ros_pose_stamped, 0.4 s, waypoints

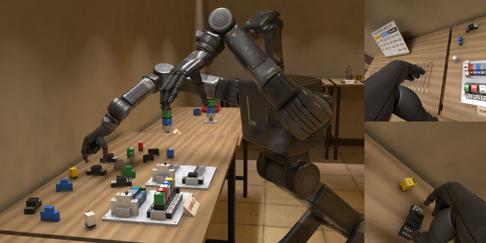R 628 -312 59, 0 0 -100, 83 -56 0, 36, tips 15 11 124, 15 82 125, 7 43 74, -10 40 66, -21 39 60. L 486 232 338, 0 0 -100, -100 0 0, 96, tips 15 12 123, 21 -106 124, 4 -106 125, -13 -107 122, -28 -104 102. Base. Camera 901 1178 502, -39 -90 -20, -92 40 -3
right_pose: {position: {x: 0.6275, y: -0.3118, z: 0.0591}, orientation: {x: 0.883, y: 0.469, z: -0.002, w: 0.001}}
right_gripper: {position: 0.0360}
right_thumb: {thumb_x: 0.0153, thumb_y: 0.0114, thumb_z: 0.1242}
right_index: {index_x: 0.0152, index_y: 0.0816, index_z: 0.1254}
right_middle: {middle_x: 0.0066, middle_y: 0.0432, middle_z: 0.0740}
right_ring: {ring_x: -0.0096, ring_y: 0.0401, ring_z: 0.0659}
right_little: {little_x: -0.0215, little_y: 0.0391, little_z: 0.0597}
left_pose: {position: {x: 0.4857, y: 0.2320, z: 0.3381}, orientation: {x: 0.707, y: -0.707, z: 0.001, w: 0.001}}
left_gripper: {position: 0.0960}
left_thumb: {thumb_x: 0.0151, thumb_y: 0.0120, thumb_z: 0.1231}
left_index: {index_x: 0.0211, index_y: -0.1057, index_z: 0.1242}
left_middle: {middle_x: 0.0040, middle_y: -0.1062, middle_z: 0.1253}
left_ring: {ring_x: -0.0125, ring_y: -0.1069, ring_z: 0.1215}
left_little: {little_x: -0.0281, little_y: -0.1044, little_z: 0.1022}
base: {forward: 0.0000, left: 0.0000, turn_left: 0.000}

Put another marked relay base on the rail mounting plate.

right_pose: {position: {x: 0.6254, y: -0.3096, z: 0.0340}, orientation: {x: 0.883, y: 0.469, z: -0.002, w: 0.000}}
right_gripper: {position: 0.0250}
right_thumb: {thumb_x: 0.0154, thumb_y: 0.0188, thumb_z: 0.1242}
right_index: {index_x: 0.0152, index_y: 0.0728, index_z: 0.1255}
right_middle: {middle_x: 0.0066, middle_y: 0.0432, middle_z: 0.0741}
right_ring: {ring_x: -0.0096, ring_y: 0.0401, ring_z: 0.0660}
right_little: {little_x: -0.0215, little_y: 0.0393, little_z: 0.0597}
left_pose: {position: {x: 0.4859, y: 0.2320, z: 0.3380}, orientation: {x: 0.707, y: -0.707, z: 0.001, w: 0.001}}
base: {forward: 0.0000, left: 0.0002, turn_left: 0.000}
